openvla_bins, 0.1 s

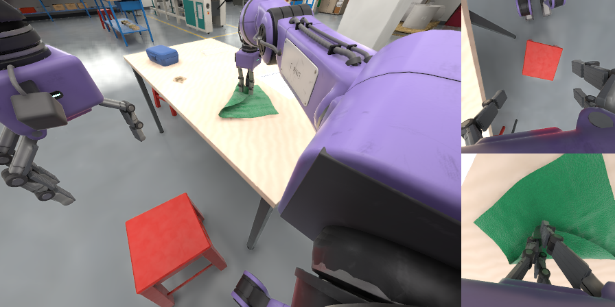R 77 -310 773, 0 66 75, -52 64 -56, 0. L -220 13 285, 0 66 75, -57 62 -55, 128. Camera 1166, 0 -66 -75

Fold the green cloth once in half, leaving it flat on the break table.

132 125 129 130 121 120 10 128 128 128 128 128 128 255
